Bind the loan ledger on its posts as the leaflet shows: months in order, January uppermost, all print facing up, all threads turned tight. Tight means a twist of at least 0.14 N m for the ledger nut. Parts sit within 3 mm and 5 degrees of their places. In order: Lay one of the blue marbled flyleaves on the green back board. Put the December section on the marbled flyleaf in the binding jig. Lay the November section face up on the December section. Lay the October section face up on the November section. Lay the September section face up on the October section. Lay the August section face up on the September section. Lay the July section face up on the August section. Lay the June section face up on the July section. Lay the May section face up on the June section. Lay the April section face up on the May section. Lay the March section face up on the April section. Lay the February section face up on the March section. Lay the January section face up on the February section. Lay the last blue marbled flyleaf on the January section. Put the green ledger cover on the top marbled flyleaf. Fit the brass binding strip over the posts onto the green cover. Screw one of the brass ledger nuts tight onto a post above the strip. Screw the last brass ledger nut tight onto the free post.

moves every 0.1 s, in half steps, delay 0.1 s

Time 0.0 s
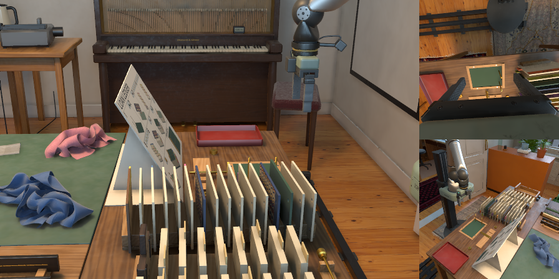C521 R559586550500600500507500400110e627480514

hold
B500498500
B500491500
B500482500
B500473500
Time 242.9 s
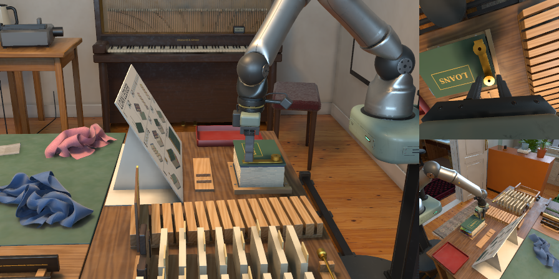C521 R525619536500600500510500400032e571510597

R500500500500392500500
R500500500502392500500e476522530
R500502500502394500500
R500500500500394500500
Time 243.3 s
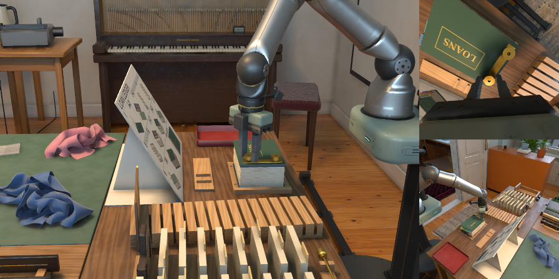C521 R525619536500600500574500432032e567513602

R500500500500392500500
R500502500500392500500
R500500498500394500500e476528528
R500500500500394500500
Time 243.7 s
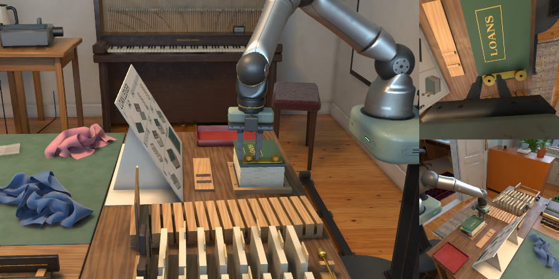C521 R526619536500600500598500519032e561520609

R498500502500394500500
R500500500500392500500
R502500500500392500500e481532521
R500502500500406500500
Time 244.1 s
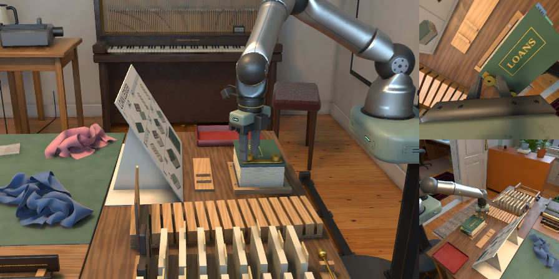C521 R525619536500600500551500586032e557526614

R500502500500426500500
R500500500500452500500
R500500500500480500500
hold
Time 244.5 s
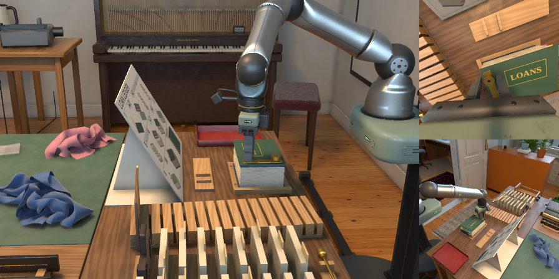C521 R525619536500600500515500599032e556529616

hold
R500500500500500500468
hold
hold
hold
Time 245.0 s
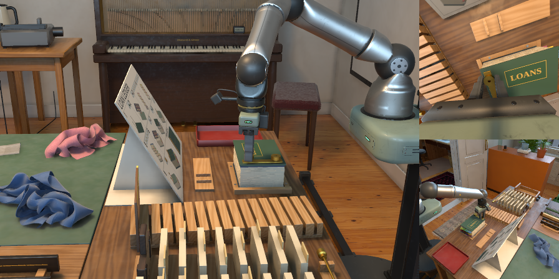C521 R525619536500600500515500599024e556529616

R500500500500504500500
R500500500500524500500
R500500500500546500500
R500500500500574500500e509484491
